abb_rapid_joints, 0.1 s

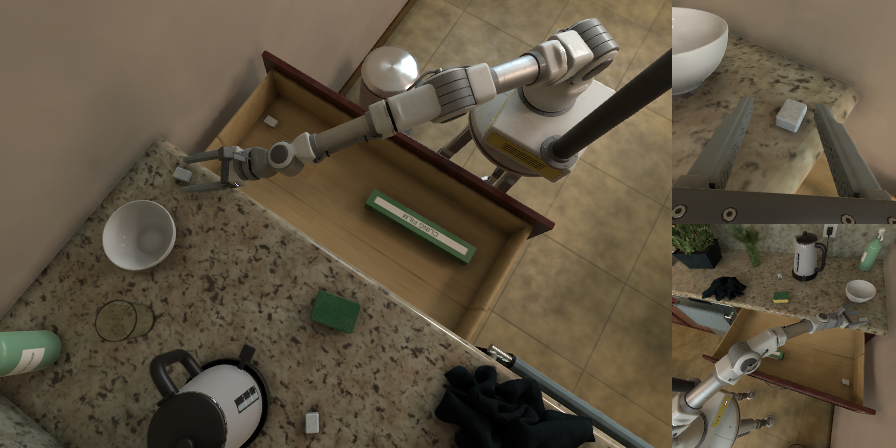R joints -60 76 -19 35 109 -13 95, 606 694 948, 78 55 -31, 58 -82 0, 60. Torso joints 228. Camera 152 771 1758, 13 -20 -97, -83 -56 0
MoveAbsJ [-60.2,75.6,-19.2,35.1,108.9,-12.9,95.1], vmax, fine, tool0;
g_MoveTo 60.0;
Set_torso [228.3];

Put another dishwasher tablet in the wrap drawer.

MoveAbsJ [-56.8,80.9,-15.0,25.9,110.1,-13.3,89.2], vmax, fine, tool0;
